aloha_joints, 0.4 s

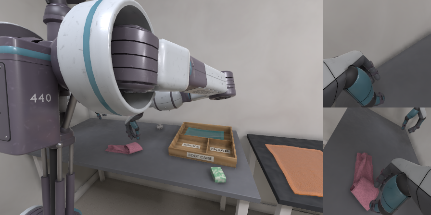R joints 87 30 -102 115 58 -56 26, 493 76 98, -6 -20 -98, 39 90 -21, 37, tips 22 29 153, 30 87 155, 6 87 154. L joints 80 75 -90 99 45 -32 50, 702 497 138, 14 0 -99, -99 0 -14, 38, tips 22 -29 153, 30 -87 155, 6 -87 154. Torso joints 548. Base. Camera -280 -379 558, 91 31 -29, 31 -95 -4
[1.392, 1.308, -1.578, 1.727, 0.791, -0.565, 0.868, 0.32, 0.022, -0.029, 0.153, 0.030, -0.087, 0.155, 0.006, -0.087, 0.154, 1.520, 0.522, -1.787, 2.008, 1.006, -0.976, 0.461, 0.31, 0.022, 0.029, 0.153, 0.030, 0.087, 0.155, 0.006, 0.087, 0.154, 0.548, 0.000, 0.000, 0.000]

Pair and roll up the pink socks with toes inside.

[1.391, 1.307, -1.579, 1.724, 0.794, -0.563, 0.866, 0.32, 0.022, -0.029, 0.153, 0.030, -0.087, 0.155, 0.006, -0.087, 0.155, 1.486, 0.607, -1.775, 2.065, 0.903, -0.926, 0.570, 0.31, 0.022, 0.029, 0.153, 0.030, 0.087, 0.155, 0.006, 0.087, 0.155, 0.548, 0.000, 0.000, 0.000]
